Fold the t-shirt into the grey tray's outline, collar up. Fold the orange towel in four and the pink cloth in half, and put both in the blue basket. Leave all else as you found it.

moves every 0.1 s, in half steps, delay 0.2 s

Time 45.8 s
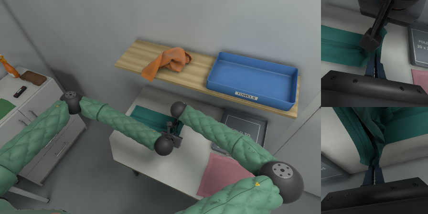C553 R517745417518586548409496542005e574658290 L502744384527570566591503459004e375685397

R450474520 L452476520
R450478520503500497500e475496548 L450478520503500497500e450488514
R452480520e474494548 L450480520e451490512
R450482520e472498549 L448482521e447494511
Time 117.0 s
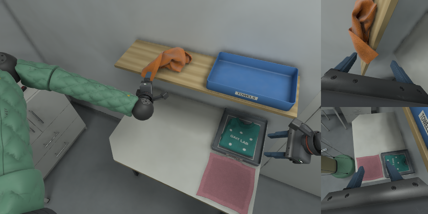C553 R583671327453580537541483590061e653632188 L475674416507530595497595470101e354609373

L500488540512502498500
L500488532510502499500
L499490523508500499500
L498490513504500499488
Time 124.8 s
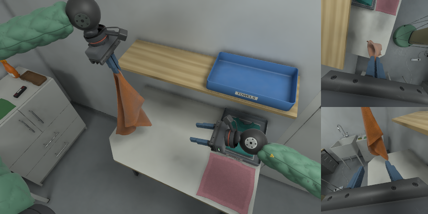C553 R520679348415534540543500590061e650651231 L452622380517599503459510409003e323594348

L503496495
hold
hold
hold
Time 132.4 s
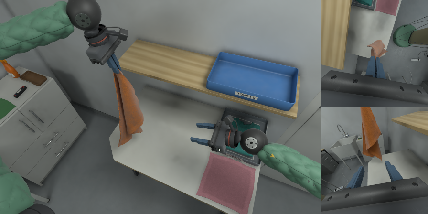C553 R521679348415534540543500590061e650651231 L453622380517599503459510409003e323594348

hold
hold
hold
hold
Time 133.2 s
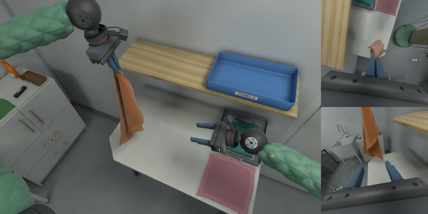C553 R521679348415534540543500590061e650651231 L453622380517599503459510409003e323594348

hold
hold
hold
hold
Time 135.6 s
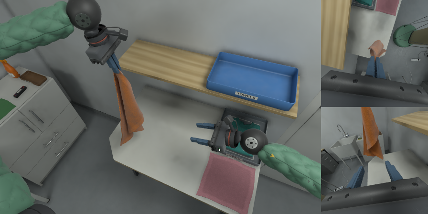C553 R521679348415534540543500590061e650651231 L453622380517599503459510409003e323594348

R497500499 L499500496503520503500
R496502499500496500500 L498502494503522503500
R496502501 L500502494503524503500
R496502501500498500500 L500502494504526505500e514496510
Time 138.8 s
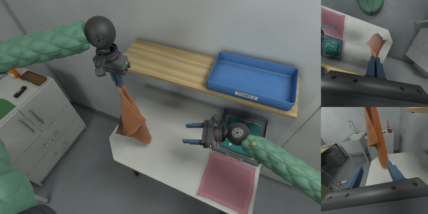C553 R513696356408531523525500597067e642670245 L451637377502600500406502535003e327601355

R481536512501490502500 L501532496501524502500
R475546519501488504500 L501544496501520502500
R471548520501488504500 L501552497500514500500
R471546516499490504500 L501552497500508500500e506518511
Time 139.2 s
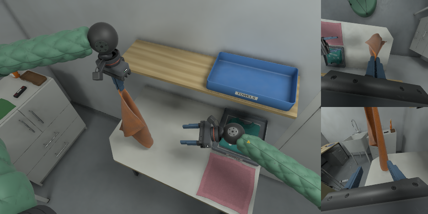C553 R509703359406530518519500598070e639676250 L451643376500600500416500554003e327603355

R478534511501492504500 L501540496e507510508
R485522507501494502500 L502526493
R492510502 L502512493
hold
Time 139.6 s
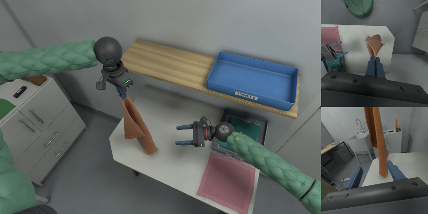C553 R503713363404526510511500599070e632686257 L451654377500600500420500560003e327607356

hold
hold
hold
hold
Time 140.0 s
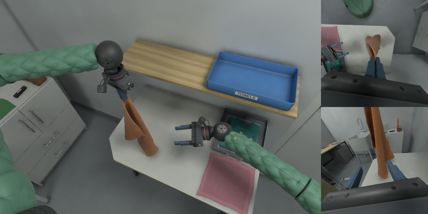C553 R502715364404526509510501600070e631687258 L451656376500600500420500560003e327608356

hold
R501496496
hold
hold
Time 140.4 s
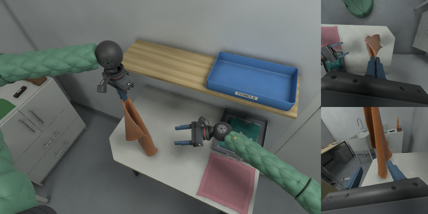C553 R502715364404526509510501600070e631687258 L451656376500600500420500560003e327608356

hold
hold
hold
hold
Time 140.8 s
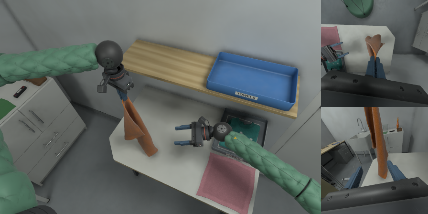C553 R502714364404526509510501600070e631687258 L451656376500600500420500560003e327608356

hold
hold
hold
hold
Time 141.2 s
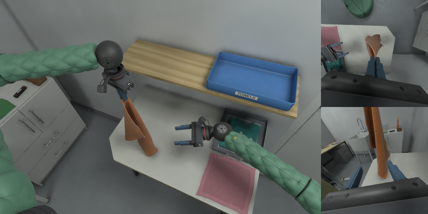C553 R502714364404526509510501600070e631687258 L451656376500600500420500560003e327608356

hold
hold
hold
hold
hold
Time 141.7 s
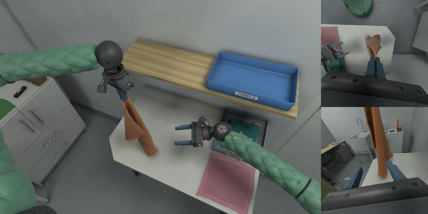C553 R502714364404526509510501600070e631687258 L451656376500600500420500560003e327608356

hold
hold
hold
hold
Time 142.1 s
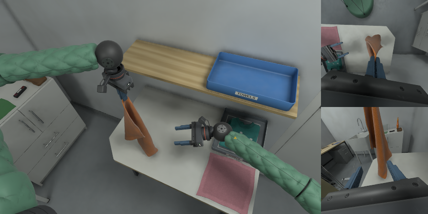C553 R502714364404526509510501600070e631687258 L451656376500600500420500560003e327608356

hold
hold
hold
hold
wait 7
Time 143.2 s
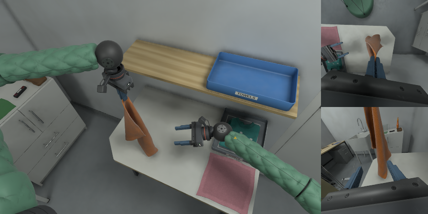C553 R502714364404526509510501600070e631687258 L451656376500600500420500560003e327608356

hold
hold
R499498496501500502495
R489496497501498502500
R475494495501498502485
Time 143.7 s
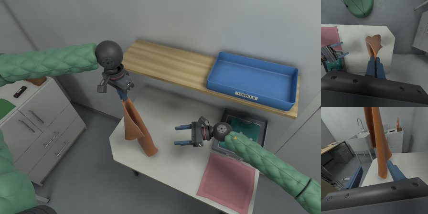C553 R502714364404526509510501600070e631687258 L451656376500600500420500560003e327608356

R458492495501498504500
R446494494502496506493
R437494495
R440494496499498504497
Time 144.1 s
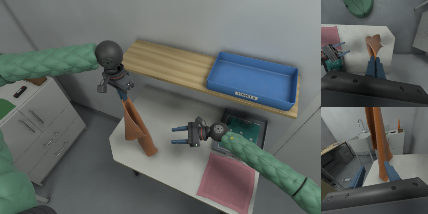C553 R497714363403524508508500600055e629689261 L451656376500600500420500560003e327608356

R442494498
R442496498501500502500
R442498498
R442502498
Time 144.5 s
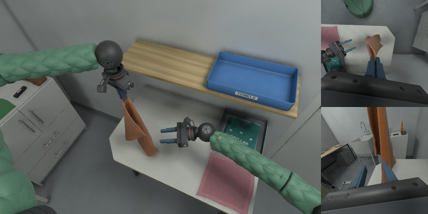C553 R485714363402521506506501600045e623692268 L451656376500600500420500560003e327608357

R442506498
R443508499
R448510500
R456512500
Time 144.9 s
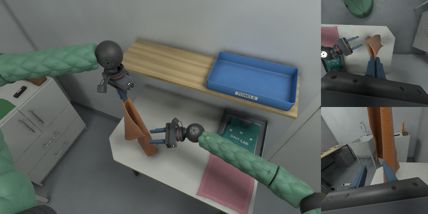C553 R470714363402521506506500600045e617693276 L451656376500600500420500560003e327608357

R468508500
R477504499500500500485
R488500502
R497498505500500500471
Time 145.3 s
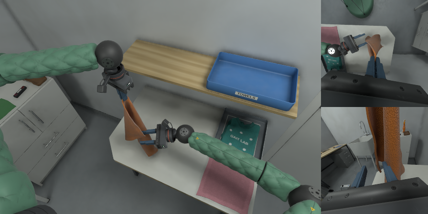C553 R460717364402521506506500600045e612695282 L451656376500600500420500560003e327608357

R502496506
R502498506500500500485
R502498506
R502496506
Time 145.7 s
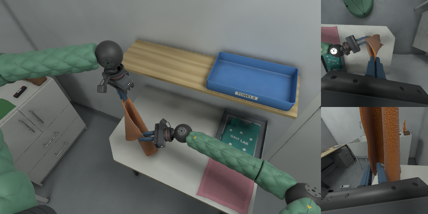C553 R458718366402521506506501600015e610695283 L451656376500600500420500560003e327608357

R501496502
hold
hold
hold
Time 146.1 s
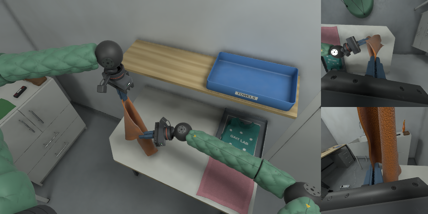C553 R458718367402521506506501600003e609695284 L451656376500600500420500560003e327608357

hold
hold
hold
hold
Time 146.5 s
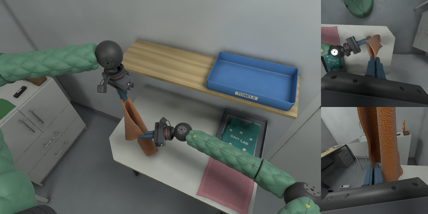C553 R458718367402521506506501600003e609695284 L451656376500600500420500560003e327608357

hold
hold
hold
hold
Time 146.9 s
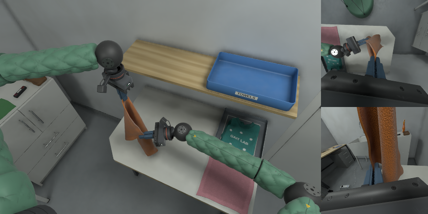C553 R458718367402521506506501600003e609695284 L451656376500600500420500560003e327608357

hold
hold
hold
hold
hold
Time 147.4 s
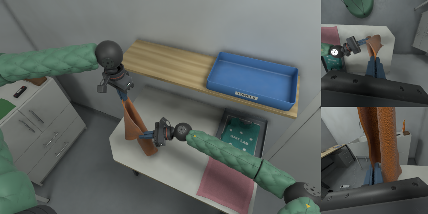C553 R458718367402521506506501600003e609695284 L451656376500600500420500560003e327608357

hold
hold
hold
hold
hold
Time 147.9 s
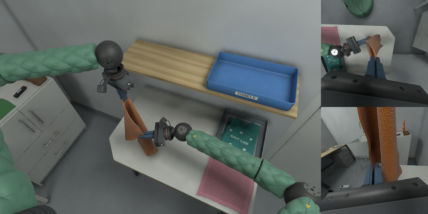C553 R458718367402521506506501600003e609695284 L451656376500600500420500560003e327608357

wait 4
R508492493501500497500 L503494495499496498500
R517486488500500494500 L504490492499490496500
R525480481497502490500 L505486490498484494500
R531474478496502489500 L506484487496478493500
R534470476496502489500e530446495 L506484486495476491500
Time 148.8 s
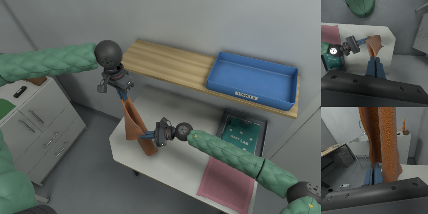C553 R460717366403523506506501600003e611692284 L452656376501600499418502557003e327608356

R534470476496502489500e529446493 L506486487495476491500
R536472476496502487500e531440492 L506486487494474494500
R536470476496502487500 L506486487494474494500
R538468475496504487500 L507486489493476492500
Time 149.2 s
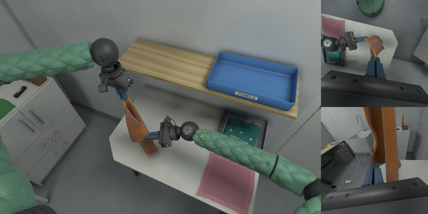C553 R466712362405530507508503600003e619678282 L452653374507600497411507544003e324608355

R538468475496504489500 L506486487493476492500
R538468475496502489500 L506486486492476494500e500498500
R539466473496502489500 L508486487492476494500e503498501
R542464474498504486500 L509488489492474494500
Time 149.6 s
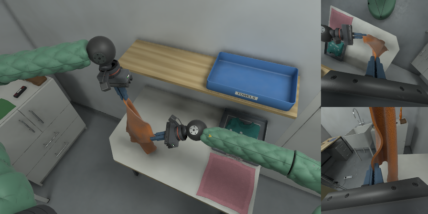C553 R475705357409541509512505599003e627662279 L454651372514599493404515523003e323609353

R538466475496504487500 L506490487492476494500
R537464478496504489500 L506490487492476494500
R541462476496504489500 L506492487491476492500
R540460474496504487500 L506492487489476493500e499500498
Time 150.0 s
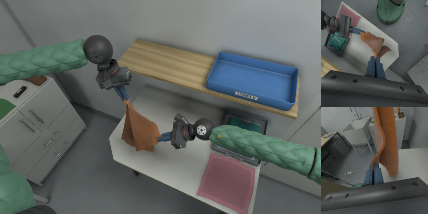C553 R484698352414549510515506599003e632645274 L455649370520598490402520504003e321609352

R538462475498504486500 L506492487490476495500
R538460475498504488500 L506492487490476495500
R537460478496506489500 L508494485490476495500
R535460478496506489500 L506496487490476495500
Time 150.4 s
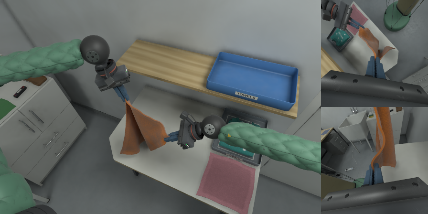C553 R492690347419558511519507598003e636630268 L456648368526596487404524484003e319610350

R535462478498504488500 L506498487488478495500
R531460479498504488500 L506500487488478495500
R532458481498506488500 L506500487488476495500
R530460482496506489500 L506498487488478495500
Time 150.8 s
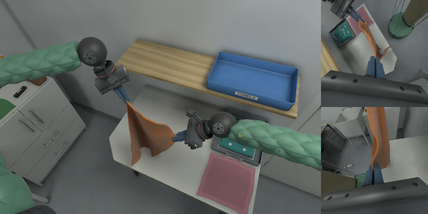C553 R499683343424564513523508597003e639618260 L458647366532594485409526467003e317611349

R527462481496504489500 L506498487486478496500
R528462483498504488500 L506500487486478496500e500502500
R526464483498506488500 L506502487487478498500e500498500
R524464484498506488500 L508502487486478496500
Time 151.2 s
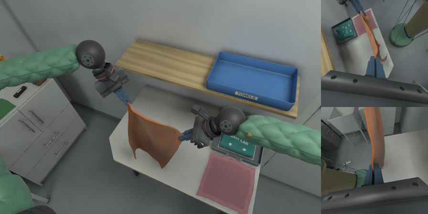C553 R507673339432571515528507596003e640607252 L459648363539590482419524447003e315613348

R522466484498506488500 L506504487486478496500
R520468485498506488500 L506506487486478496500
R518468486498506488500 L506504487484478497500
R518468486498506488500 L506504487485478499500
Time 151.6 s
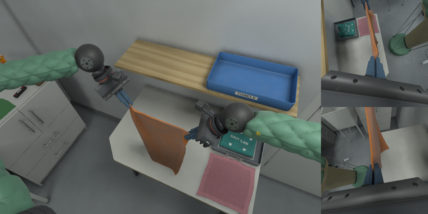C553 R512667336438577516532506595003e640598246 L460649362544588479428520434003e313614346

R518472486498506488500 L506504487485480499500
R518472486498506488500 L506506487484480497500
R515474487498506488500 L506506487484480497500
R511476488501506489500 L505506488485482499500
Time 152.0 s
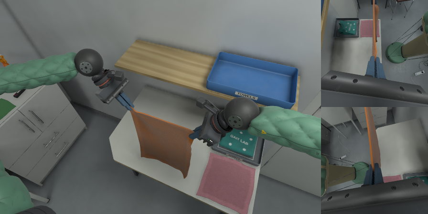C553 R516660333447583518537504593003e638590242 L462651359550584477442512420003e312617345

R511480490501506491500 L505506490487484500500
R510486491499504492500 L506504492489488499500
R508490491498504494500 L504500492491492499500e503496503
R504492494 L501498496
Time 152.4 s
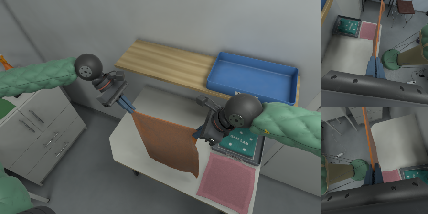C553 R518655332454587520541501591003e637584238 L463653358554580474452504412003e310619344

L501498497501498502500
L501498497
hold
hold
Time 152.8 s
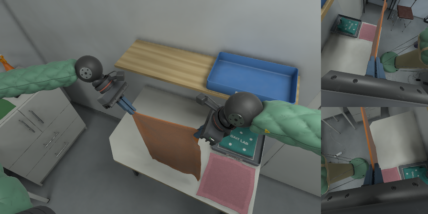C553 R519654331458589520543501590003e636581238 L463654357556579473457500410003e310618344

hold
hold
hold
hold
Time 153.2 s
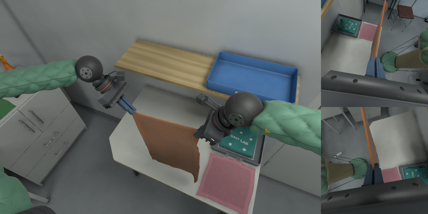C553 R519654331458588520543501590003e636581238 L463654357556579474457500410003e310618344

hold
hold
hold
hold
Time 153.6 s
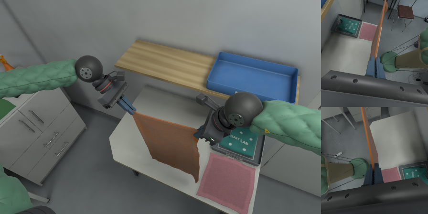C553 R519654331458588520543501590003e636581238 L463654357556579474457500410003e310618344

hold
hold
hold
hold
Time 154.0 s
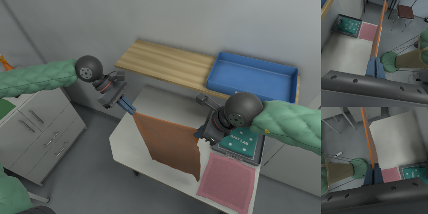C553 R519654331458588520543501590003e636581238 L463654357556579474457500410003e310618344

hold
hold
hold
hold
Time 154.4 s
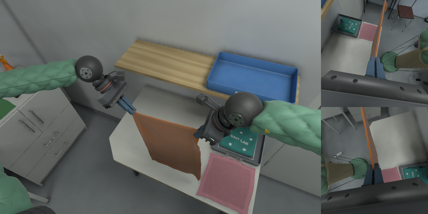C553 R519654331458588520543501590003e636581238 L463654357556579474457500410003e310618344

hold
hold
hold
hold
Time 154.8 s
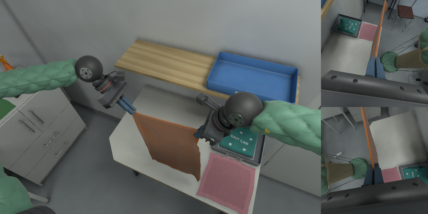C553 R519654331458588520543501590003e636581238 L463654357556579474457500410003e310618344

hold
hold
hold
hold
